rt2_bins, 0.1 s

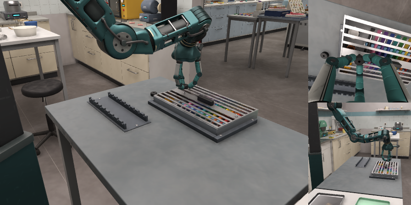R 494 -235 74, 0 0 -100, -71 -70 0, 22, tips 0 -19 153, 16 9 152, -17 10 152. Base. Camera -346 -496 402, 83 38 -42, 41 -91 -2

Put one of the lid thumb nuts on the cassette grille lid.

0 128 128 125 128 128 144 243 128 129 128 128 128 128 128 128 128 128 128 128
